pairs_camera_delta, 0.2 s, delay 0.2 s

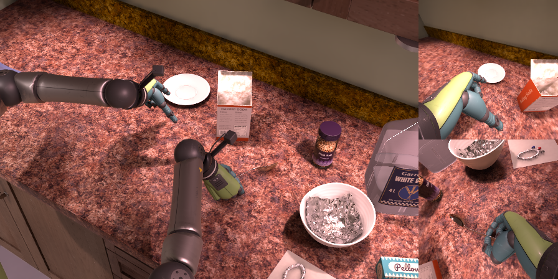R 71 108 1300, 25 -3 97, 54 83 -11, 0, tips 18 38 106, 19 52 108, 6 45 62, -10 43 56, -22 42 51. L -109 -96 1326, 58 48 66, 22 69 -69, 71, tips 15 12 123, 15 -105 124, 6 -44 75, -10 -40 69, -21 -38 62. Camera 1023, 1 -69 -72

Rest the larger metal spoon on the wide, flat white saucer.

R: position x=+0 y=+0 z=+0 thumb thumb_x=+0 thumb_y=-2 thumb_z=+0 index index_x=+0 index_y=+3 index_z=+0 middle middle_x=+0 middle_y=+0 middle_z=+0 ring ring_x=+0 ring_y=-1 ring_z=+0 little little_x=+1 little_y=-1 little_z=+1 | L: position x=+0 y=+0 z=+0 grip=-24 thumb thumb_x=+0 thumb_y=-15 thumb_z=+1 index index_x=+0 index_y=+21 index_z=-7 middle middle_x=+0 middle_y=+0 middle_z=+0 ring ring_x=+0 ring_y=+0 ring_z=-3 little little_x=+1 little_y=-1 little_z=-2
